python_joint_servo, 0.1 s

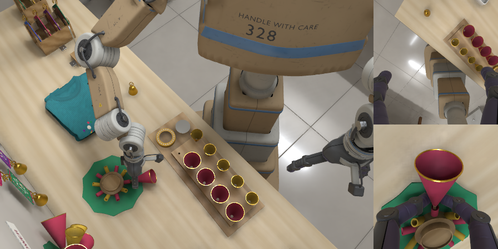R joints 18 46 -41 86 -53 -44 82, 346 -377 31, 21 -4 -98, 97 15 20, 10, tips 0 -14 145, 0 13 146. L joints 124 2 -110 83 -76 36 -101, 400 91 426, 0 0 -100, 0 -100 0, 126, tips 0 75 146, 0 -74 147. Torso joints 632. Base. Camera 658 -201 1130, -43 -2 -90, -9 100 2
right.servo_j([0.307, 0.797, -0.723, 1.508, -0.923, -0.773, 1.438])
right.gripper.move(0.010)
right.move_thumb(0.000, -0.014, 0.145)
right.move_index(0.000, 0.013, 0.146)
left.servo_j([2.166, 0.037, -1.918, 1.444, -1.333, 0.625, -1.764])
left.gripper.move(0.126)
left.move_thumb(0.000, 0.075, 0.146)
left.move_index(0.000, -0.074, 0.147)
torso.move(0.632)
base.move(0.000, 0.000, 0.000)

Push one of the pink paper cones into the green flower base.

right.servo_j([0.308, 0.798, -0.724, 1.501, -0.918, -0.769, 1.431])
right.gripper.move(0.000)
right.move_thumb(0.000, -0.011, 0.144)
right.move_index(0.000, 0.007, 0.144)
